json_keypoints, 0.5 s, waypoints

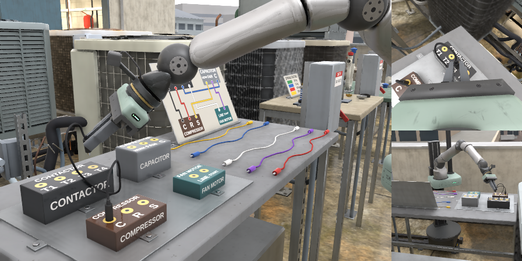R 844 182 134, 75 6 -66, 28 -93 23, 12. Base. Camera 641 851 328, 0 -97 -25, -100 0 1
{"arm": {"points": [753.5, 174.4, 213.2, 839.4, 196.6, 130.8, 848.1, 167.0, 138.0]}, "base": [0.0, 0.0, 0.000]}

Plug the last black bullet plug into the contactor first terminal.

{"arm": {"points": [821.9, 208.3, 179.5, 913.7, 241.6, 109.1, 918.6, 222.2, 109.2]}, "base": [0.0, -0.1, 0.000]}
